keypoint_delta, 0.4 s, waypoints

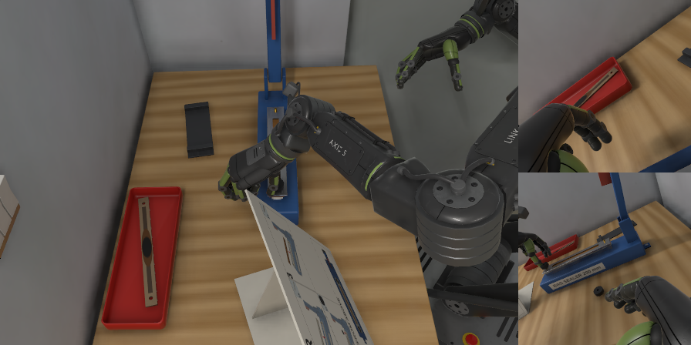R 331 706 807, -24 48 -85, -94 10 32, 96, tips 15 -12 123, 21 106 124, 4 106 125, -13 107 122, -28 104 102. L -48 747 565, 1 100 1, 100 -1 7, 53, tips 8 -14 124, 24 -82 125, 6 -82 125, -10 -40 66, -22 -39 60. Base. Camera 839, -4 78 63, 100 5 0

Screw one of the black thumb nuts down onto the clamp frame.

R500501502499499500499499500t500500500 L509500520495501500504501501t512497500i500500500m500500500r500501500l500500500 B500500499
